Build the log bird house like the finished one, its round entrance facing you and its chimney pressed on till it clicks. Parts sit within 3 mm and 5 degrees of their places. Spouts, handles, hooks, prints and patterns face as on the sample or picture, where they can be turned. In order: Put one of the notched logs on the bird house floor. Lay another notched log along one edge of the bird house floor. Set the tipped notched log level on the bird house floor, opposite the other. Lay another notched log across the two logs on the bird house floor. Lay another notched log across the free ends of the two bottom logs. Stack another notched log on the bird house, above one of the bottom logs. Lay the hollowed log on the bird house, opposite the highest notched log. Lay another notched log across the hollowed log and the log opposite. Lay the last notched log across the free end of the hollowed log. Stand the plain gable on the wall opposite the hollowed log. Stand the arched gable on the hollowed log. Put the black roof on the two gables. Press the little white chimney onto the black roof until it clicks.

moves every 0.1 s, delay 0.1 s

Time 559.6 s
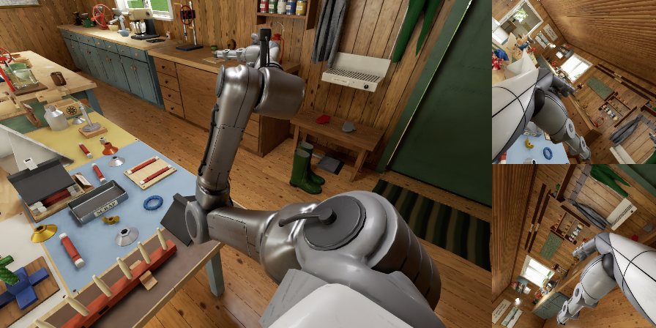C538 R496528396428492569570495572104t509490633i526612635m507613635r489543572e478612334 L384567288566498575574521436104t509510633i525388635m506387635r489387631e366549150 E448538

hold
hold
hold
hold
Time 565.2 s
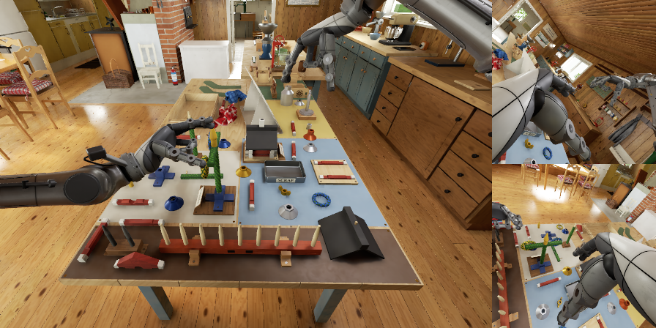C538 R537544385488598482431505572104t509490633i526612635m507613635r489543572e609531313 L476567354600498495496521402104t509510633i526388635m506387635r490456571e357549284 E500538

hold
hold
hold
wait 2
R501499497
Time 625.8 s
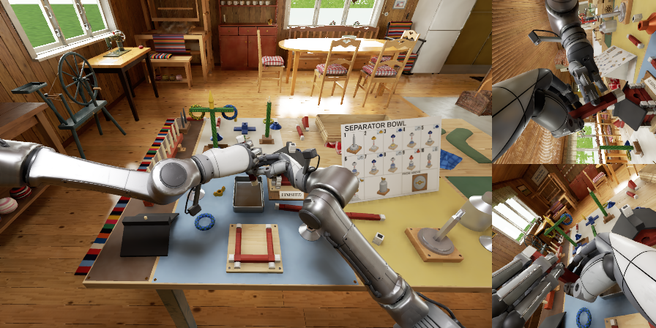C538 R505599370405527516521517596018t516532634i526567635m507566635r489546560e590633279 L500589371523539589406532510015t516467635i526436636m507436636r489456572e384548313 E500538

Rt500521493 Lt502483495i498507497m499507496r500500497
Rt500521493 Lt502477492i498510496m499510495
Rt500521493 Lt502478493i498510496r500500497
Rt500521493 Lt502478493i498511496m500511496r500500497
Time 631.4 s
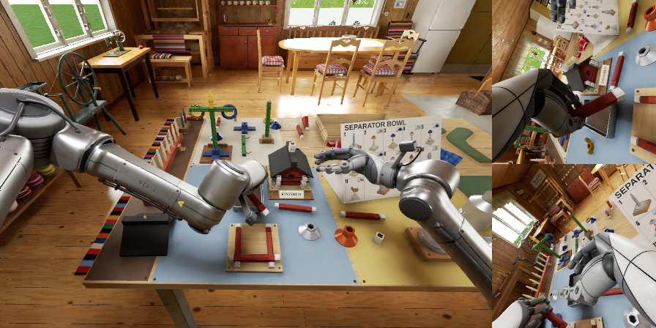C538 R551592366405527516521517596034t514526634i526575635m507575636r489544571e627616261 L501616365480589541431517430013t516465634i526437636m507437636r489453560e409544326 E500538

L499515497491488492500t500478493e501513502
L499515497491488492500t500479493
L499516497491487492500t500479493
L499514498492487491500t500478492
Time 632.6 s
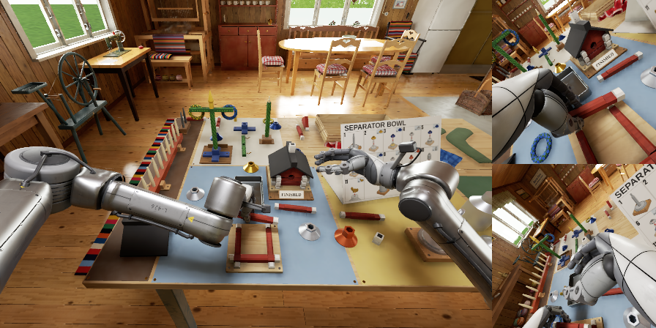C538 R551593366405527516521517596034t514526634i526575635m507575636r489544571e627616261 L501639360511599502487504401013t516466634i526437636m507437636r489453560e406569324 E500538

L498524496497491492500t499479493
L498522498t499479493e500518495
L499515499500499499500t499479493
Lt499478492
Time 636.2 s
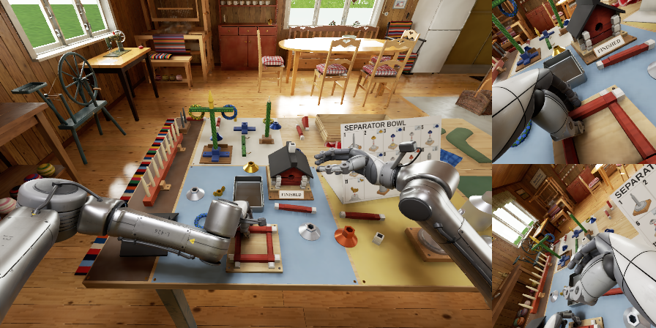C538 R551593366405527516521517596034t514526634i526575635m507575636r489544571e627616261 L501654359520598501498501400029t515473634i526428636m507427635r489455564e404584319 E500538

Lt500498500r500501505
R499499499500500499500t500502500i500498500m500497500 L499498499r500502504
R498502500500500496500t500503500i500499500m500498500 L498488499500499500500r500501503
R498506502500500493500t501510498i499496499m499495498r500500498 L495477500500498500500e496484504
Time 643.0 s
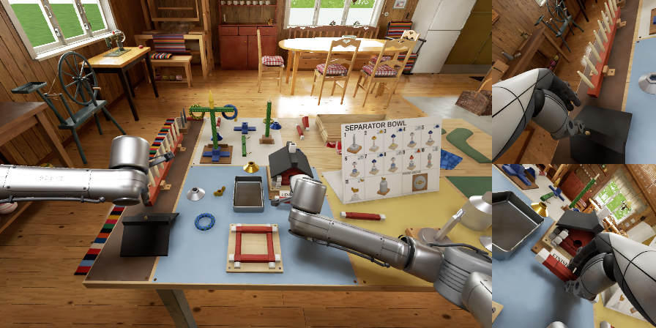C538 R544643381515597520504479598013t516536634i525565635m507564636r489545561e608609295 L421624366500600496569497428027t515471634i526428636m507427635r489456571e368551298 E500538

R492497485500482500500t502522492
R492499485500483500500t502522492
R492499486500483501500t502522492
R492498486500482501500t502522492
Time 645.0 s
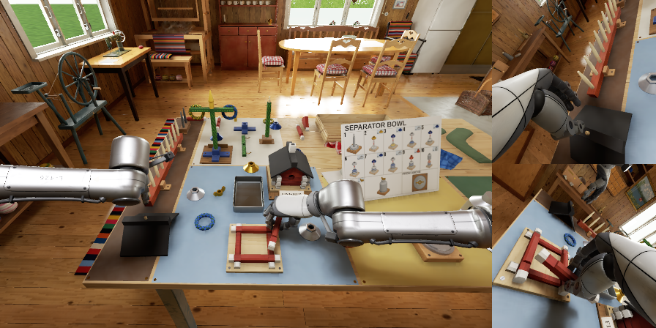C538 R523641351484597520405479525013t516536634i525565635m507564636r489547560e629574295 L421623366500600496569497428027t515471634i526428636m507427635r489456571e368551298 E500538

R492503487499483500500t501522492m499489496
R493507488500485500500t501522492
R496511493500491500500t501522492
R499514496t501522492
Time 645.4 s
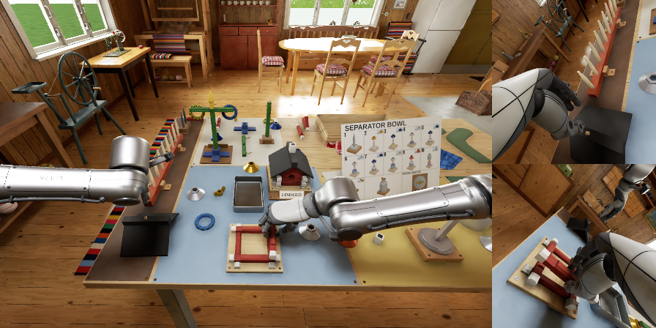C538 R520643346480597516402479503013t516536634i526565635m507564636r489547560e624558304 L421624366500600496569497428027t515471634i526428636m507427635r489456571e368551298 E500538

R500510498t501522492
Rt501522492
R499499498500499499500t501522492
R499499498t501522492
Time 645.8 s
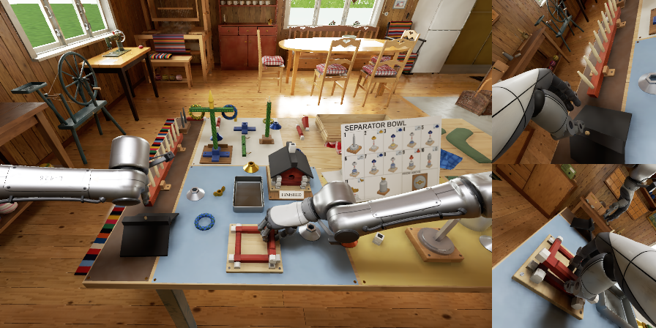C538 R519647346480597515402479502013t516536634i525565635m506564636r489547560e621558306 L421624366500600496569497428027t515471634i526428636m507427635r489456571e368551298 E500538

R499499499500500500500t501522492
Rt501522492
R500500498501500499500t501522492
R499501498501499497500t501522492
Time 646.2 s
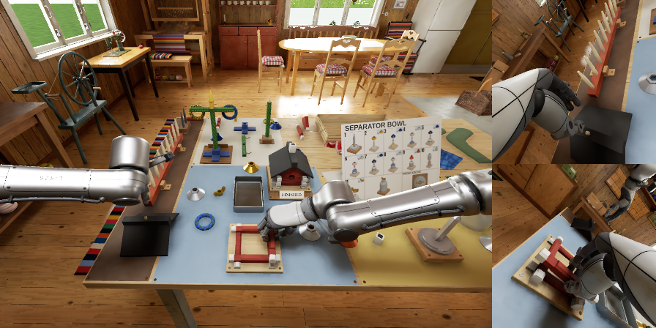C538 R519647346480597515402480501013t516536634i525565635m506564636r489547560e621557307 L421624366500600496569497428027t515471634i526428636m507427635r489456571e368551298 E500538

R499501499501499497500t501522492
R498500500501499497500t501522492
R498501499501499497500t501522492m500489495
R499501499501499497500t501522492
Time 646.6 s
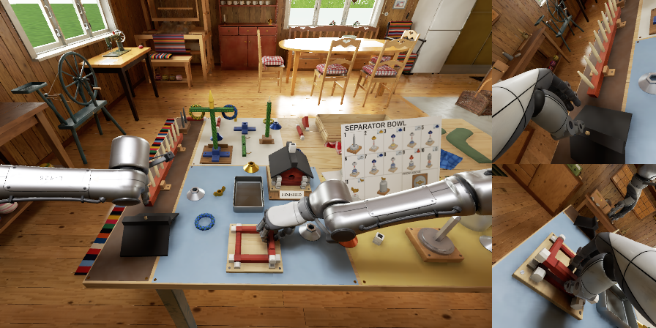C538 R519647346485598516401484499013t516536634i525565635m506564636r489547560e620558307 L421624366500600496569497428027t515471634i526428636m507427635r489456571e368551298 E500538

R500503498501499498500t501522492
R499505498501499498500t501522492
R499506498t501522492
R500506499t501522492
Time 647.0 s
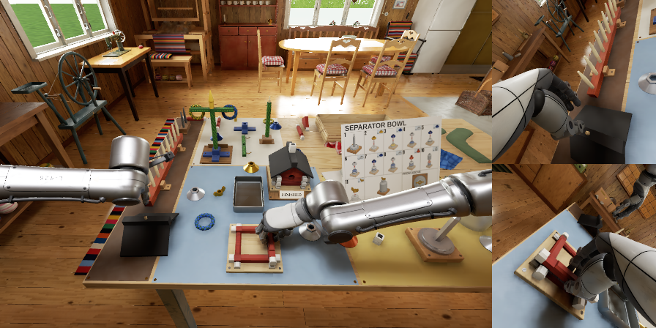C538 R518649346488598517401488498013t516536634i526565635m507564636r489547560e619559308 L421624366500600496569497428027t515471634i526428636m507427635r489456571e368551298 E500538

R500504499t501522492
Rt501522492
Rt501522492
Rt501522492
Rt500517495i499493498m499492497
Rt500506498i500498499m500497499
Rt500499500i500501500m500501500
hold
Ri500501500m500501500
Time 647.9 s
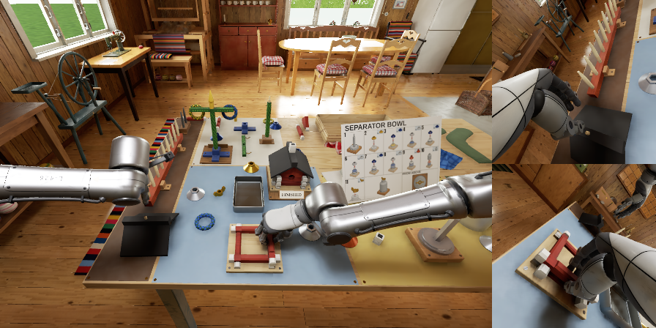C538 R519651346488598517401488498016t516534634i526566635m507566636r489547560e619561308 L421624366500600496569497428027t515471634i526428636m507427635r489456571e368551298 E500538

Rt500499500i500501500
Rt500498500i500503500m500503500
Rt499494499i500506500m500508499r500499503
Rt499495500m500506499r500499506
Rt500498500i500503500r500499506
R500497499m499500500r500499506
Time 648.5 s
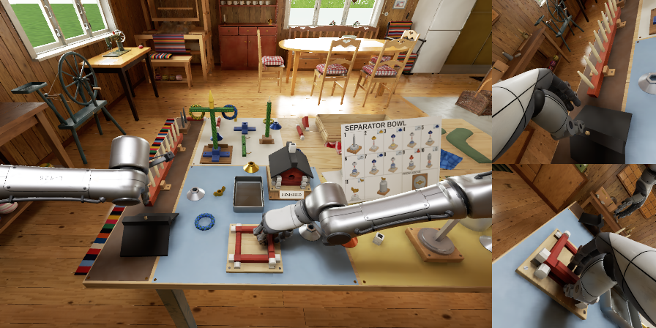C538 R519651346488598517401488498027t515529634i526572635m507572635r489546563e619561308 L421624366500600496569497428027t515471634i526428636m507427635r489456571e368551298 E500538

R501488499r500498505
R503479499500502500500
R511474502501507500500r500499502
R520474505501511500500
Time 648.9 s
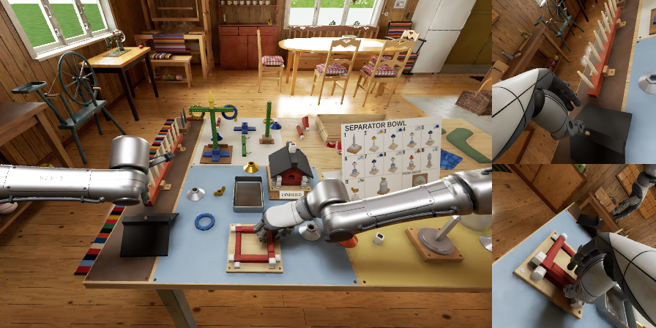C538 R519646346488598517401488499027t515529634i526572635m507573635r489544570e620557307 L421624366500600496569497428027t515471634i526428636m507427635r489456571e368551298 E500538

R526483507501515500500
R529494508501517500500
R530499509501517500500
R529500509501517500500
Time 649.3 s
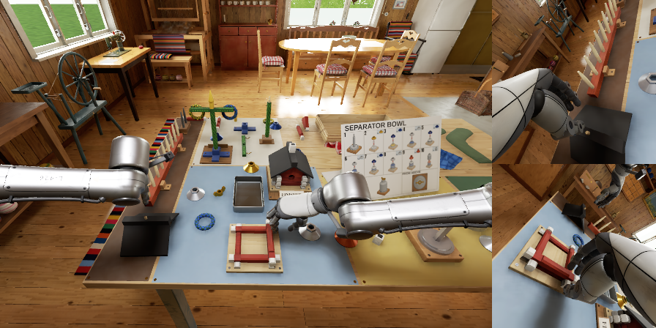C538 R530639350492598520403488520027t515529634i526572635m506572635r489543571e630561297 L421623366500600496569497428027t515471634i526428636m507427635r489456571e368551298 E500538

R529500509501517500500
R529499509501517500500
R529499509501518499500
R529499509501518499500
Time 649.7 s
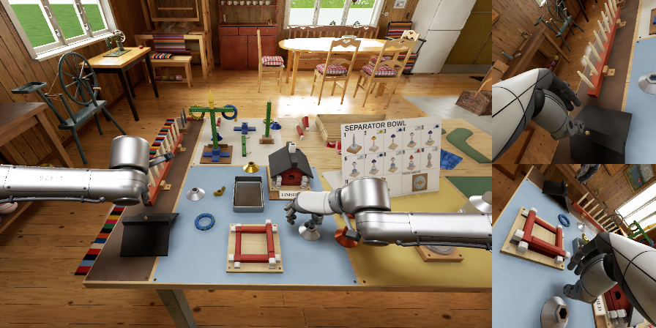C538 R543639354497597522411488544027t515529634i526572635m506572635r489543571e637567286 L421624366500600496569497428027t515471634i526428636m507427635r489456571e368551298 E500538

R529499509502517499500
R529499509502517499500
R528499509501517499500
R528499509501517499500
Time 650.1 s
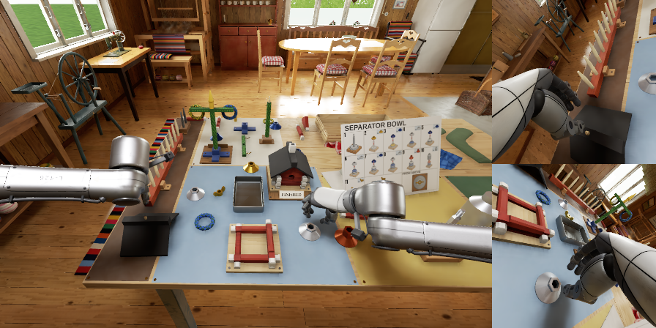C538 R556638359505597524426488566027t515529634i526572635m506572635r489543571e641571279 L421624366500600496569497428027t515471634i526428636m507427635r489456571e368551299 E500538

R528499509501517499500
R529499509501517499500
R529500510501517499500e501502497
R529501510501517499500
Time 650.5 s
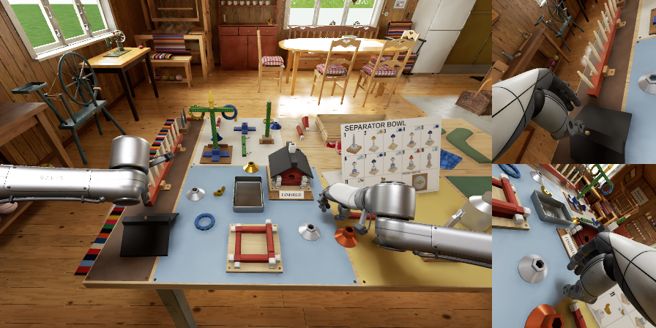C538 R569638363512597522445488583027t515529634i526572635m506572635r489543571e643574274 L421624366500600496569497428027t515471634i526428636m507427635r489456571e368551299 E500538

R528502509501517499500
R528503509500517499500
R528504510500517498500
R528504510501517498500
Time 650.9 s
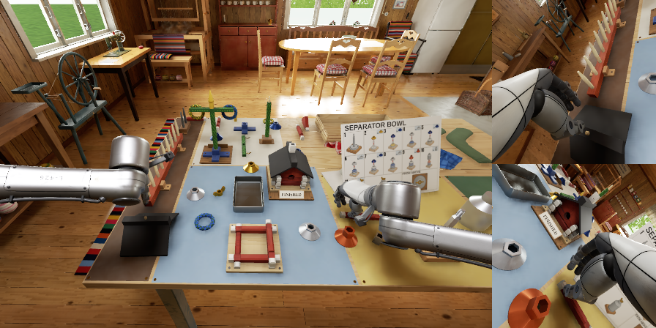C538 R582640367518597518469488594027t515529634i526572635m506572635r489543571e643575273 L421623366500600496569497428027t515471634i526428636m507427635r489456571e368551299 E500538

R528504509501518498500
R528504509500517499500
R527506509500516499500
R524508509501515498500e494507508
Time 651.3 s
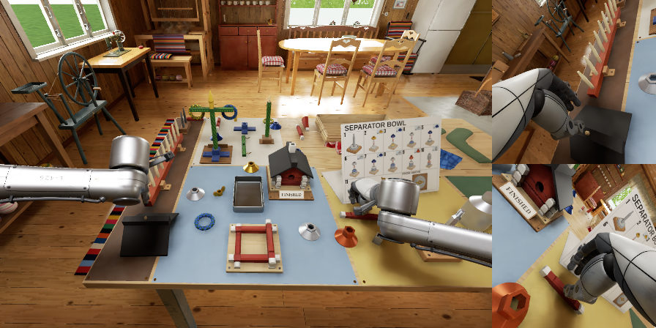C538 R596642372523596513495488599027t515529634i526572635m506572635r489543571e642578273 L421623366500600496569497428027t515471634i526428636m507427635r489456571e368551299 E500538

R515512505501510498500e494508507
R506514502500504499500e495511503
R502509499
R500502499
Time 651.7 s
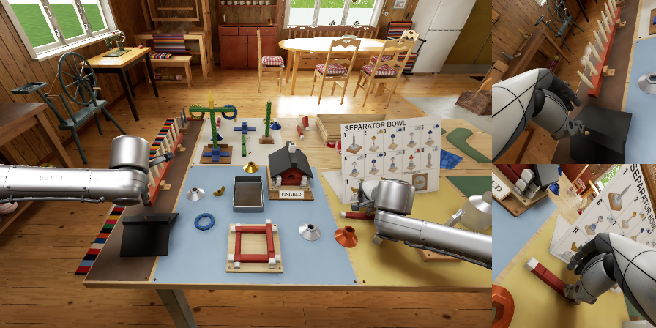C538 R603647374527596509510488599027t515529634i526572635m506572635r489543571e640582275 L421623366500600496569497428027t515471634i526428636m507427635r489456571e368551298 E500538

R499499499
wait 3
R499499499
hold
hold
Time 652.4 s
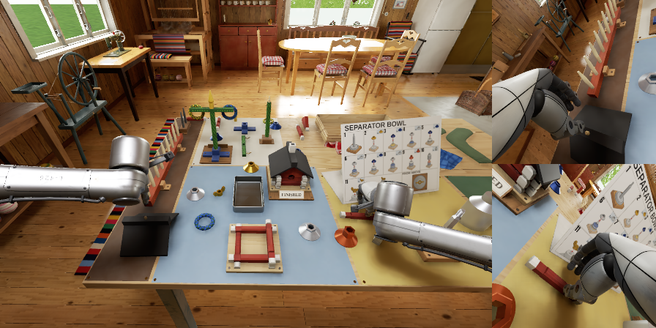C538 R603648374527596509510488599027t515529634i526572635m506572635r489543571e640582275 L421623366500600496569497428027t515471634i526428636m507427635r489456571e368551299 E500538

hold
R499505499
R499511499
R500514499
R500514500
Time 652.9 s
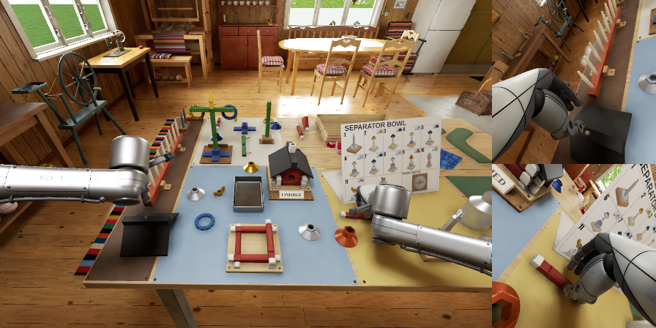C538 R603651374527596509509488599027t515529634i526572635m506572635r489543571e639584275 L421623366500600496569497428027t515471634i526428636m507427635r489456571e368551299 E500538

R500512499
R500510499
R500505499
hold
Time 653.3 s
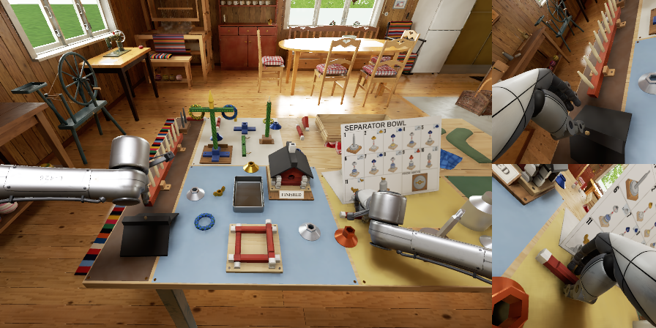C538 R603657374527596509510488599027t515529634i526572635m506572635r489543571e638588275 L421623366500600496569497428027t515471634i526428636m507427635r489456571e368551298 E500538

hold
Rt500501500m500498500
Rt501505500i500496500m500495500
hold
Rt501504500i500496500m500495500
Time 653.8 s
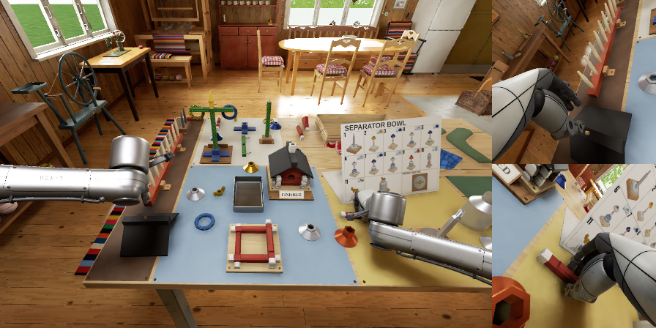C538 R603657374527596509510488599022t515532634i526570635m506569635r489543571e638588275 L421623366500600496569497428027t515471634i526428636m507427635r489456571e368551299 E500538

Rt501504500i500496500m500495500
Ri500496500m500495500
Rt500499500i500496500m500500499
Rt500501500i499500500m500498499
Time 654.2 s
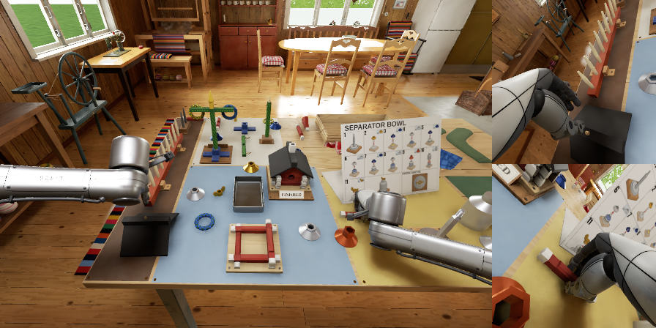C538 R603657375527596509509488599016t516534635i526566635m507566636r489543571e638588275 L421623366500600496569497428027t515471634i526428636m507427635r489456571e368551299 E500538

Rt501510497i499498499m500495498r500500499
Rt502519494i499494498m500491497r500500497
Rt502523492i499491497m500489496
Rt502521493i499490497r500500497
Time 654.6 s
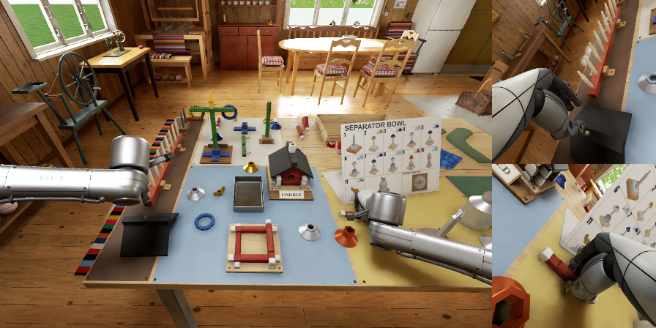C538 R603657374527596509510488599013t516536634i525566635m507565635r489544569e638588275 L421623366500600496569497428027t515471634i526428636m507427635r489456571e368551298 E500538

Rt502520493m499489495r500500497
Rt502520493r500500497
Rt502521493r500500497
R500497499t502521493r500501497
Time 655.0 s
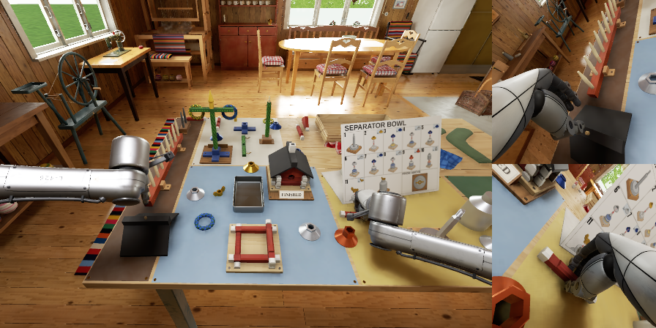C538 R603657374527596509510488599013t516536634i526565635m507565635r489544565e638588275 L421623366500600496569497428027t515471634i526428636m507427635r489456571e368551299 E500538

R499488499t502521493r500501497
R497478499500499500500t502521493r500501497
R490467496500496500500t502521493r500501498e506480503
R481462493500492500500t502521493e506478503
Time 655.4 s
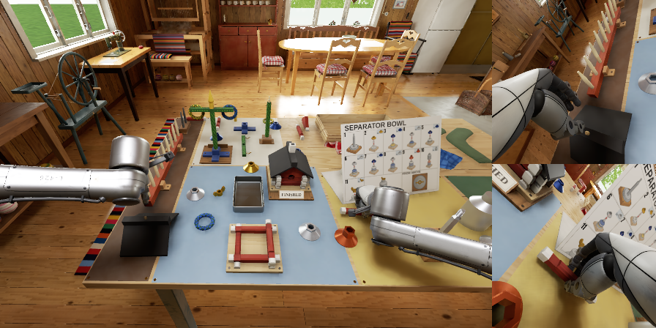C538 R602650374526596510508488599013t516536634i526565635m507565635r489545562e639586275 L421623366500600496569497428027t515471634i526428636m507427635r489456571e368551298 E500538

R471469491500487500500t502521493r500502499e504482503
R464480489500484500500t502521493
R461488488500483500500t502521493
R460492488500483500500t502521493
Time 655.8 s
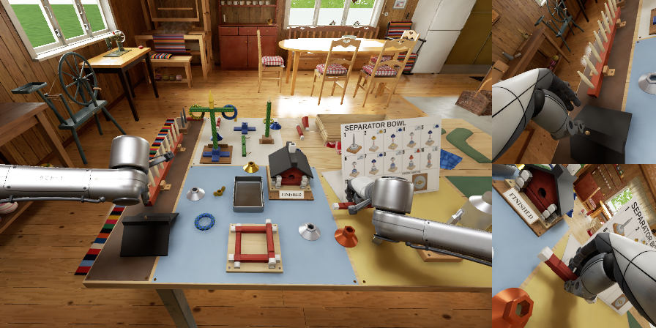C538 R588639371525596515488487598013t516536634i526565635m507565635r489547560e641578276 L421623366500600496569497428027t515471634i526428636m507427635r489456571e368551299 E500538

R460494488499483500500t502521493
R461496488499483501500t502521493
R461498488500482501500t502521493
R461499488500482500500t502521493e494501510
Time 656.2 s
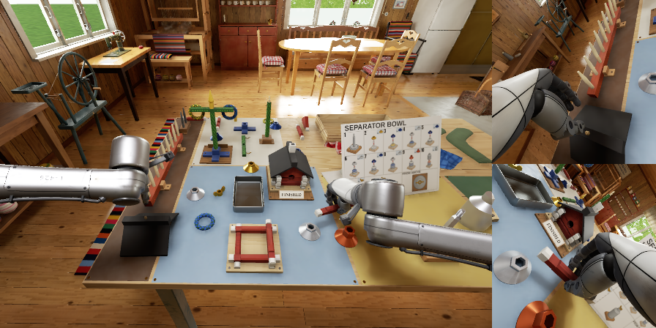C538 R571637366520596521463488592013t516536634i526565635m507565635r489547560e640578278 L421623366500600496569497428027t515471634i526428636m507427635r489456571e368551299 E500538

R462500488500483500500t502521493e492500513
R461499488500483501500t502521493
R461500488500483501500t502521493
R462499488500483501500t502521493
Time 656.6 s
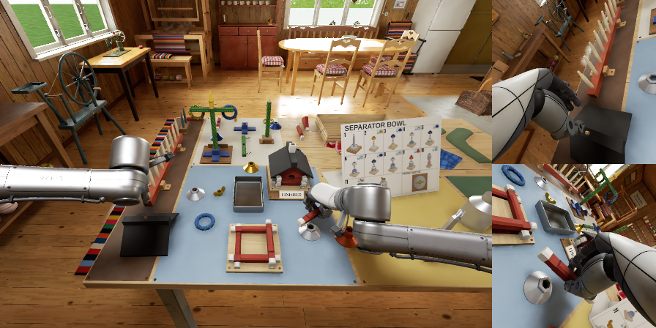C538 R553637362514596526440488579013t516536634i526565635m507565635r489547560e637579282 L421624366500600496569497428027t515471634i526428636m507427635r489456571e368551299 E500538

R462500488499483500500t502521493
R461499489499482500500t502521493
R461500488500482501500t502521493
R462500488500483501500t502521493e484498520
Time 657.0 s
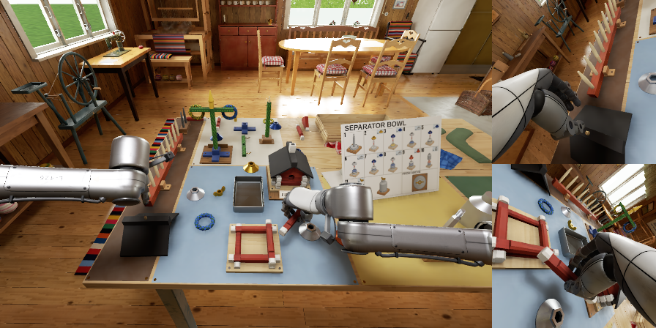C538 R536637357507596528421488560013t516536634i526565635m507565635r489547560e632580289 L421624366500600496569497428027t515471634i526428636m507427635r489456571e368551299 E500538

R462499489500483500500t502521493m499490496e483495522
R462499489500483500500t502521493e481495523
R462500488500483501500t502521493e479494523
R462500488499483501500t502520492e478493523
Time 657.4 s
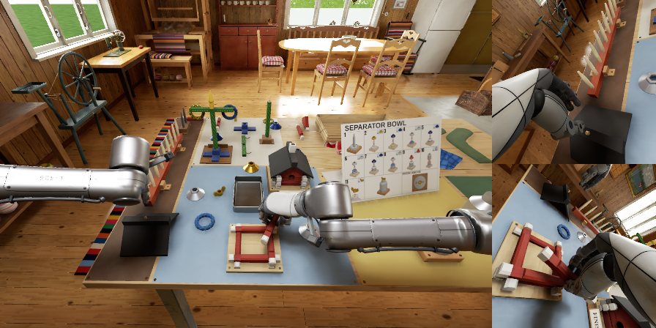C538 R518638353499596529408488538013t516536634i526565635m506565636r489547560e625579298 L421623366500600496569497428027t515471634i526428636m507427635r489456571e368551298 E500538

R462501489499483500500t501520492
R462504489500483500500t501520492 L500499499
R465508490500484501500t501520493
R470513491500486501500t501520493
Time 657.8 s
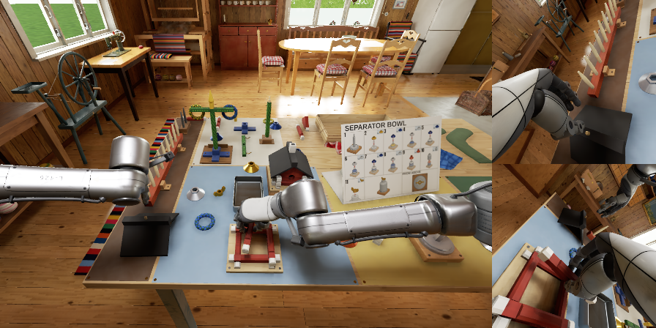C538 R501640348492596527401488513013t516536634i526565635m506565636r489547560e614577308 L421624366500600496569497428027t515471634i526428636m507427635r489456571e368551298 E500538

R482516493500491500500t501520493
R493515497t501520493
R499509498t501520493
Rt501520493
